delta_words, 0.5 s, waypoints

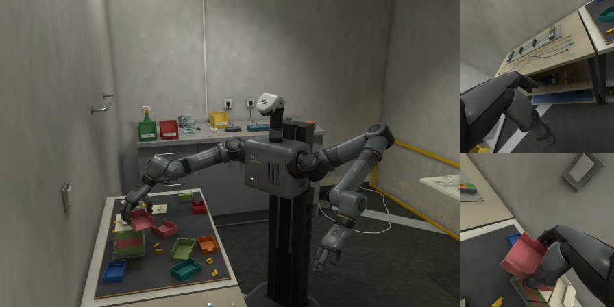R -371 653 1278, 0 100 0, -83 1 -56, 72, tips 17 2 124, 28 90 125, 6 91 124, -14 43 57. L 321 706 1031, 0 100 0, 72 0 70, 96, tips 17 13 122, 29 -106 123, 6 -107 125, -13 -40 67. Base. Camera 1681, 0 29 96, 100 1 0

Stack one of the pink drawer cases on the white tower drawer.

R left 67 up 18 away 177 ccw 29 close 15t503533497i498480499m500486498r500500500 L right 0 tipaway 0t500500500r500500500 B500500500
